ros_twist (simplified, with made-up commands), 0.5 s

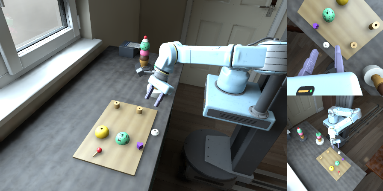R 433 399 913, 29 41 -86, 82 -58 0, 46. Camera 302 1021 1398, 19 -78 -60, -96 -28 6

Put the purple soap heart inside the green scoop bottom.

twist: {linear: {x: -0.015, y: 0.198, z: -0.096}, angular: {x: -0.01, y: 0.02, z: 0.05}}
gripper: {position: 0.042}
